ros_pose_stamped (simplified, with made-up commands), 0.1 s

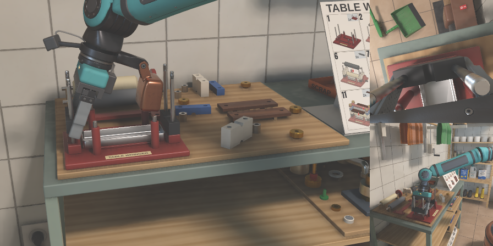R 770 493 831, 4 38 -93, 100 -10 0, 83. Camera -106 592 1149, 88 -32 -35, -35 -94 -1
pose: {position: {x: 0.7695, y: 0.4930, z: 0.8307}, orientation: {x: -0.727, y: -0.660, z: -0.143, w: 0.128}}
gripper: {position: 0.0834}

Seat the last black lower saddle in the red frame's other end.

pose: {position: {x: 0.7676, y: 0.4939, z: 0.8208}, orientation: {x: -0.728, y: -0.658, z: -0.141, w: 0.131}}
gripper: {position: 0.0774}
